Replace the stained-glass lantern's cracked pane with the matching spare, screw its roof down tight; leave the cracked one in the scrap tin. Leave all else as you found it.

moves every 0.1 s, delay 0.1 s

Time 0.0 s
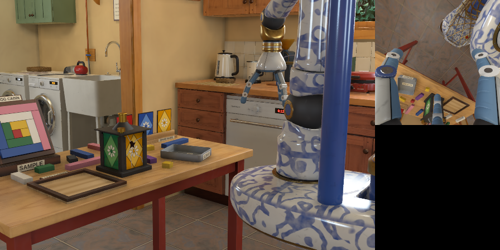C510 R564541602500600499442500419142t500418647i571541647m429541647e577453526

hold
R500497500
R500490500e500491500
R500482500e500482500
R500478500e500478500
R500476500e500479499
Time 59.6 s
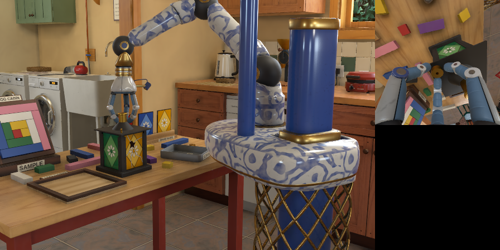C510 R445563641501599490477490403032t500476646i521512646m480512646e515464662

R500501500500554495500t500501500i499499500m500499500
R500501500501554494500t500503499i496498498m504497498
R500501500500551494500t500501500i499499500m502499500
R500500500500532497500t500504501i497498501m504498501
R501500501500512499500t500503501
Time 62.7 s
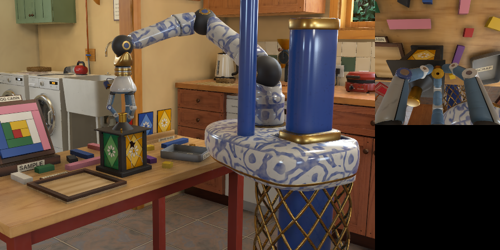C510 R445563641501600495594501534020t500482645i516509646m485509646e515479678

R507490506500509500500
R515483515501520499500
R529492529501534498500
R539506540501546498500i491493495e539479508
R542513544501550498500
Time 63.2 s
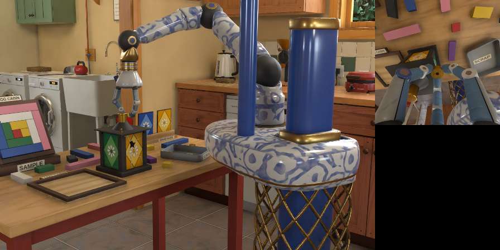C510 R453559650500600496600500496020t500482646i515509646m485508646e528470680

R542516543501550498500
R542518542502550498500
R541518542502549498500
R541520542501550499500
R541521542502550500500
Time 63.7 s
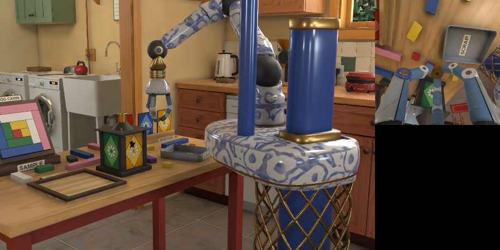C510 R476569675500600499553499415020t500481646i516509646m485508646e545461679

R541521542502550500500
R541522542502550500500m509493495
R540523541502549500500
R539524540502549500500
R538526539502549501500e506509510
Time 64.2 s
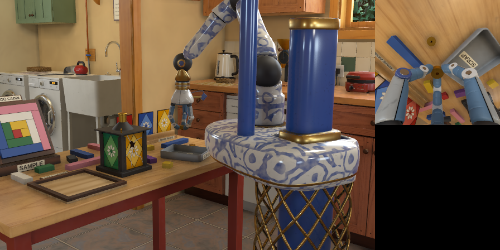C510 R499582699499600502460502408020t500481646i516509645m485508646e551460680

R537527538502548502500e504512513
R532528533502544502500
R524528524501536501500
R512522513501521500500t500509496i492493496m509493496
R503515503
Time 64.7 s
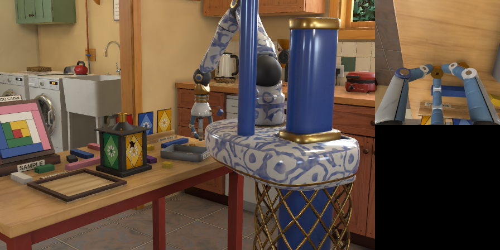C510 R515598716499600504406501465020t500481646i515509645m485508646e551467687

R499507499
hold
hold
R500500500
hold
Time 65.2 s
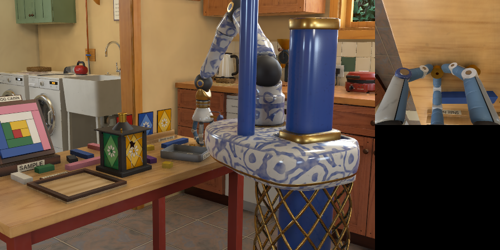C510 R515601716500600505406501466020t500481646i516508646m485508646e549468687

Rt500505498i496496498m504496498
Rt500499500i499500500m501500500
Ri501500500m499500500
Rt500499500i502501500m499501500
Rt500498500i502501500m498501500
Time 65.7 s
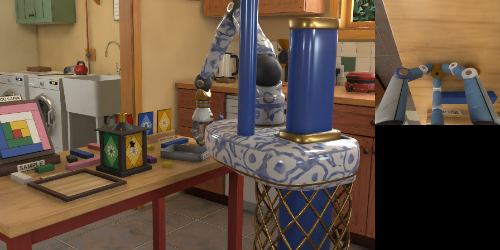C510 R515601716500600505406502466023t500479646i517509646m483509647e549468687

Rt500498500i503501500m498501500
Rt500497500i503501500m497501500
Ri503502500m496502500
Rm497502500
Rt500499500m498502500
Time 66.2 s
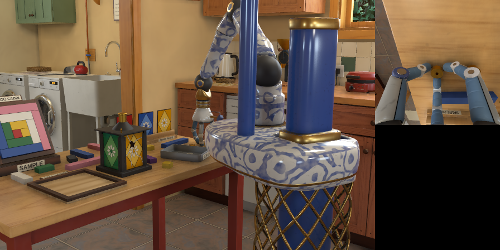C510 R515601716500600505406502466031t500476646i520511646m480511647e549468688

R499492499500499500500t500495501i504503501m496503500
R497479497500497500500m496503500
R490468488500492500500
R480464474499486499500t500499500
R473466464499483499500i501501500
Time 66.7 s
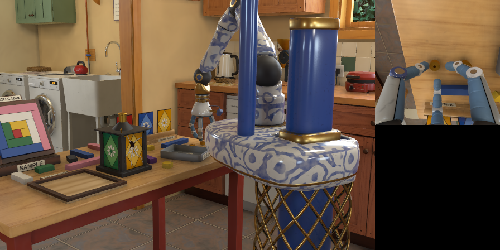C510 R510588710500600505411502455041t500471647i524514647m475514647e551460680

R470469460499483499500
R469471458499482499500
R468473458498482499500
R467475458498482499500
R467475457498481500500
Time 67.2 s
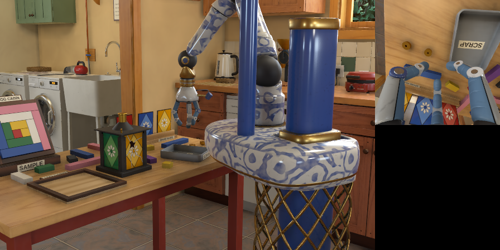C510 R496574690500600504428503430042t500471647i525515647m475514647e548451667

R467476457499482500500
R467477457499482499500
R466477456498481499500
R467479457498482500500
R467479457499483500500
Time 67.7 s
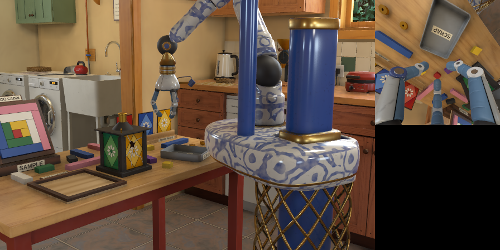C510 R478560665500600503458503409042t500471647i525515647m475514647e541448660

R467479457499483500500
R466480456498482500500e481507500
R466481456498482500500e477510501
R466482457499482500500e473511498
R466482455499482500500
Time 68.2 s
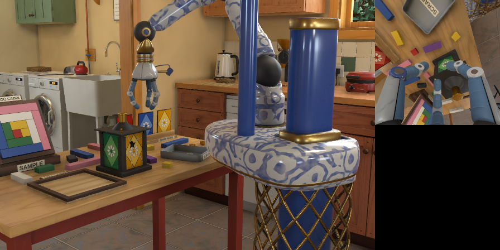C510 R458548638500600501494501400042t500471647i525515647m475514647e529452657

R470486459499484500500
R475492467499487501500
R483496478499491501500
R493498490
hold
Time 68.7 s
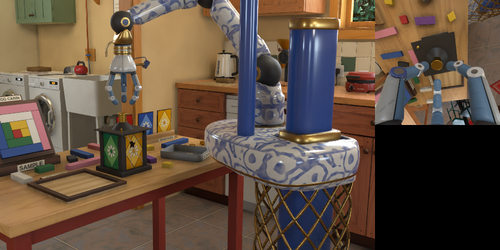C510 R447544622501600500515500401042t500471647i525515647m475514647e517458654

R500500501
hold
hold
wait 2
R500510501t500501500i499499500m501500500
R500520502
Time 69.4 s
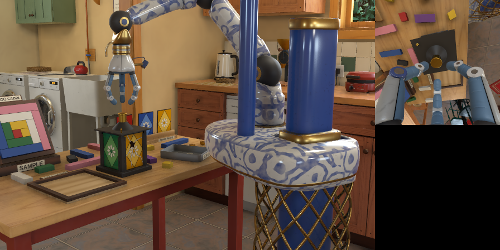C510 R446544622500600500515500401042t500471647i525515647m475514647e517458655

R500523502
R500521501t500503500i497499500m502498500
R500516500t500509500i493496500m507496500
R500512500t500509500i492496500m508495500
R500507500t500505498i494496498m506497498
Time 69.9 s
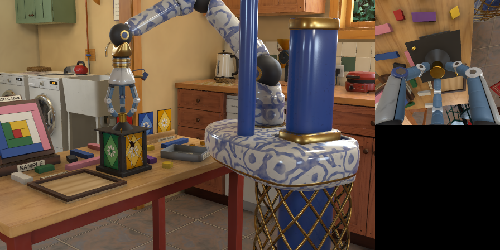C510 R446555623500600500515500401031t500478647i520512647m479512647e514461656

Rt500507496i491494495m509495495
Rt500510494i487492492m513492492
Rt500510495i487493493
hold
Ri488493494
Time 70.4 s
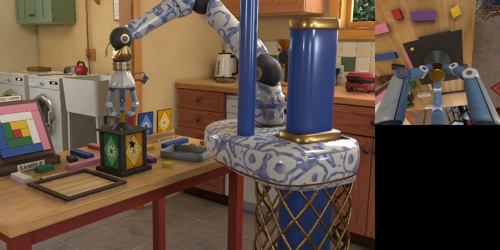C510 R446557623500600500515500401021t500482645i515509645m484509645e513462656

hold
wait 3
R501498500
hold
R500498501
hold
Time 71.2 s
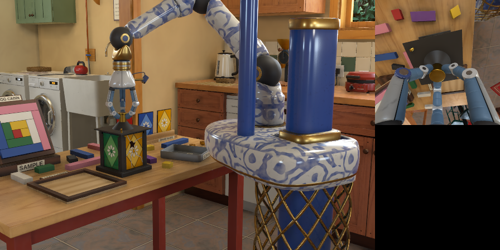C510 R446556623500600500515500401021t500482645i515509645m484509645e514461656

hold
R501491500
R501482500
R505476503
R512474509
